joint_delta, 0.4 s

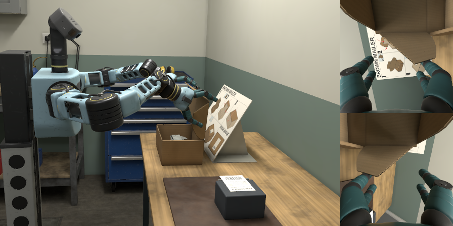R joints 98 69 -86 124 50 -60 59, 577 -224 243, 86 11 -50, 50 7 87, 93, tips 19 -55 131, 19 54 131, -19 54 131, -19 -54 131. L joints 82 55 -69 112 53 -56 42, 619 156 242, 82 -29 -50, -47 18 -87, 93, tips 19 54 131, 19 -55 131, -19 -55 131, -19 54 131. Torso joints 600. Base. Camera 145 -1464 538, 23 95 -23, 97 -23 3

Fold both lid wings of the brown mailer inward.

R521479528484648543355501t501500500i500500500m500500500r500500500 L524481521487659512349499t500500499i500500500m500500500r500500500 B500500500
